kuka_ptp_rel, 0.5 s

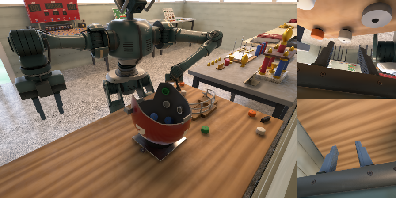R joints 112 61 -103 68 -83 100 -1, 503 -479 256, -1 -1 -100, -13 99 -1, 40. L joints 92 39 -127 127 -69 88 52, 169 227 61, -66 36 -66, -48 -88 0, 54. Torso joints 320. Base. Camera 1020 -421 556, -75 41 -51, 48 88 0

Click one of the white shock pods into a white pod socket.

R: PTP_REL {A1 -0.31, A2 0.07, A3 -0.08, A4 0.14, A5 -0.01, A6 -0.38, A7 0.06}
L: PTP_REL {A1 -2.59, A2 1.17, A3 0.82, A4 -0.26, A5 -1.89, A6 0.59, A7 0.43}
SET_torso({t1 2.9})
